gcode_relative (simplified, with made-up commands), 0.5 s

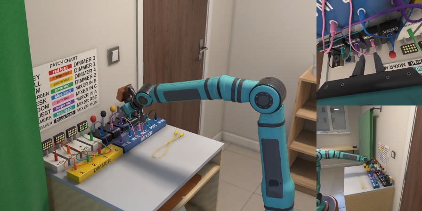R 797 355 130, 69 22 -69, -30 95 0, 26. Camera -711 1126 949, 76 -50 -41, -54 -84 2

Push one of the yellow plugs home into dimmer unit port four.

G91 G1 X-73.3 Y-87.9 Z26.9 A-5.3 B16.1 C1.2 S25.6
